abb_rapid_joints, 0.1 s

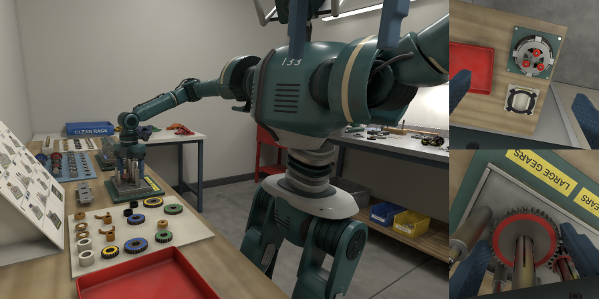R joints 52 84 -75 95 84 -68 -34, 368 -499 44, 0 0 -100, -71 70 0, 76. L joints 5 126 29 117 -43 98 -141, 289 300 433, 0 0 -100, 0 100 0, 110. Torso joints 477. Base. Camera 564 515 379, -50 -83 -23, -86 51 3
T_ROB_R: MoveAbsJ [52.4,84.2,-75.3,95.1,84.2,-67.9,-33.9], vmax, fine, tool0;
T_ROB_R: g_MoveTo 76.4;
T_ROB_L: MoveAbsJ [4.8,125.5,28.9,117.4,-42.6,98.4,-140.9], vmax, fine, tool0;
T_ROB_L: g_MoveTo 110.0;
Set_torso [476.6];
Set_base [0.0,0.0,0.0];

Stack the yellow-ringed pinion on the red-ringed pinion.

T_ROB_R: MoveAbsJ [53.2,85.2,-74.4,96.4,84.6,-69.4,-33.7], vmax, fine, tool0;
T_ROB_L: MoveAbsJ [4.9,125.5,28.9,117.4,-42.6,98.4,-140.9], vmax, fine, tool0;
Set_base [0.0,0.1,0.0];
